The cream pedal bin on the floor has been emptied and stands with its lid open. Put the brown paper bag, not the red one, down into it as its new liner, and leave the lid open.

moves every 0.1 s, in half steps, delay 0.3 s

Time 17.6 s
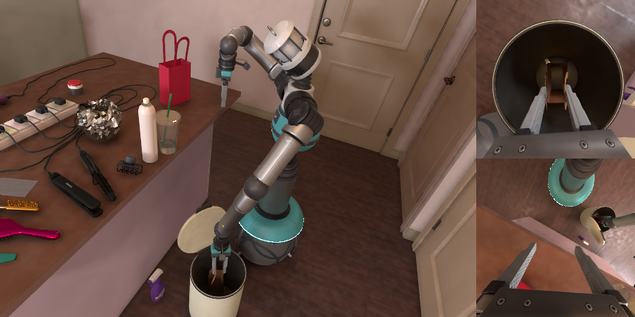C537 R501648541500600500505500400080e517594606 L515802433503598479402500482036e538680445

L499458507500500500540
L498432510500500500538
L498410510
L498390510
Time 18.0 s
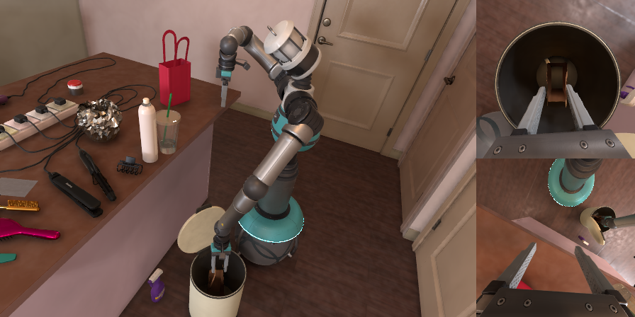C537 R501648541500600500505500400080e517594606 L515797434503598479402500482051e536675439

L499386507
L500400504
L501426502
L501456502
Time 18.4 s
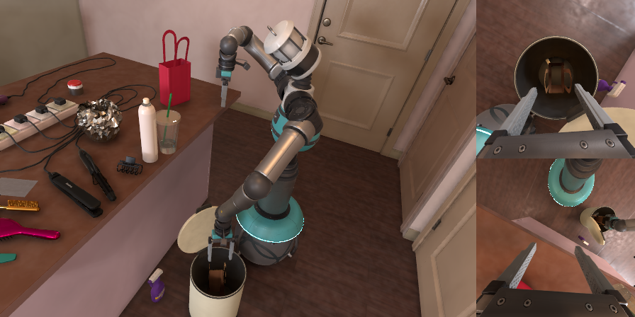C537 R501648541500600500505500400080e517594606 L514774435503598479402499482080e536657423

L503480501
L500494500
hold
hold
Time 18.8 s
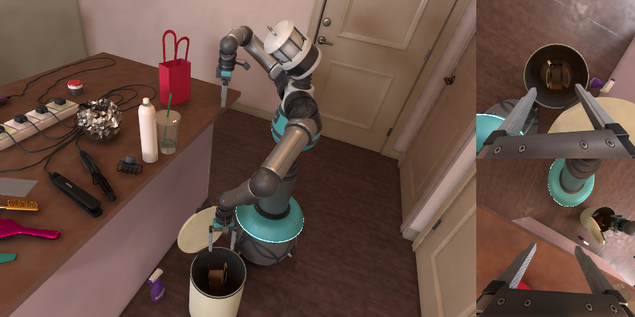C537 R501648541500600500505500400080e517594605 L515763436503598480402500482080e538650417

hold
hold
hold
hold
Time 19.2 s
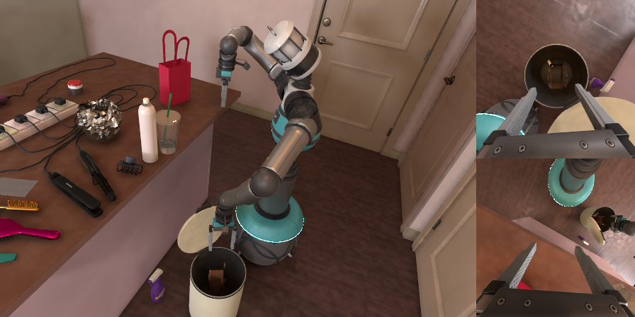C537 R501648541500600500505500400080e517594605 L514763436504598480402500482080e538650417

hold
hold
hold
hold
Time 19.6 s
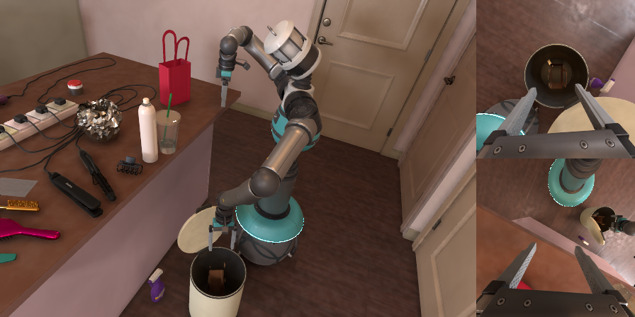C537 R501648541500600500505500400080e517594605 L514763436504598480402500482080e538650417

done
